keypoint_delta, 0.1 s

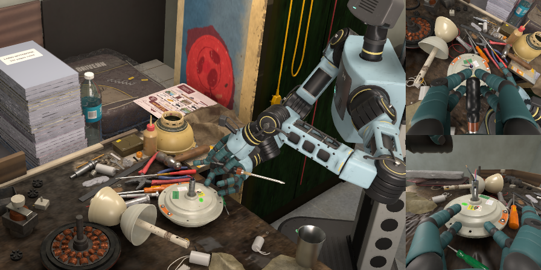R 110 1094 1452, -73 18 -66, -67 0 74, 98, tips 19 -28 131, 19 86 120, -19 28 131, -19 -30 131. L 104 964 1380, -58 77 26, 28 -10 95, 3, tips 19 10 131, 19 -10 132, -19 -20 135, -19 20 135. Camera 1172, 4 54 84, 100 -7 0

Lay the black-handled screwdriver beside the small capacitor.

R500500500503500497497500503t500500500i500500500m500500500r500499501 L535539468498497502496498493t500500500i500501500m500513497r500487497
